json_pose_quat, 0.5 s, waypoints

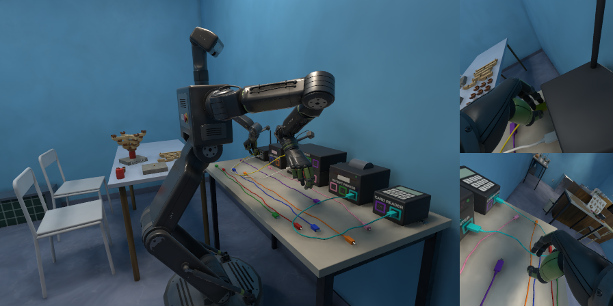R 299 -344 96, 8 -9 -99, -21 -98 8, 28, tips 15 25 124, 24 68 125, 6 68 125, -10 40 66, -22 39 60. L 456 386 47, 19 8 -98, 7 -100 -7, 8, tips 12 -33 125, 24 -58 126, 2 -53 126, -10 -43 56, -22 -42 51. Base. Camera -279 -1049 444, 35 91 -24, 93 -37 -5
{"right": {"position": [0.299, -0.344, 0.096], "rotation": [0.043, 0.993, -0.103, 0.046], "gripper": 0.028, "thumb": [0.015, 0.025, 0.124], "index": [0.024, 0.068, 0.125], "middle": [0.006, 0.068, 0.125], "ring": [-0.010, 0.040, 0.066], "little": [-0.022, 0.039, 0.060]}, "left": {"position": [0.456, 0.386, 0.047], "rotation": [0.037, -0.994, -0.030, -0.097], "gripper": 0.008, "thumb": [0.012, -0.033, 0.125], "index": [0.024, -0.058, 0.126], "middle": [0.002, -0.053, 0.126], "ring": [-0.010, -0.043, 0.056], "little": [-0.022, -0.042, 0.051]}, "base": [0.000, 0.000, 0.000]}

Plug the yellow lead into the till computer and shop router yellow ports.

{"right": {"position": [0.300, -0.344, 0.095], "rotation": [0.043, 0.993, -0.103, 0.044], "middle": [0.006, 0.069, 0.125], "ring": [-0.010, 0.040, 0.065]}, "left": {"position": [0.469, 0.386, 0.052], "rotation": [0.034, -0.993, -0.027, -0.112], "gripper": 0.000, "thumb": [0.018, -0.063, 0.113], "index": [0.021, -0.042, 0.120], "middle": [0.005, -0.039, 0.118], "ring": [-0.011, -0.043, 0.055], "little": [-0.021, -0.041, 0.052]}, "base": [0.000, 0.000, -0.001]}
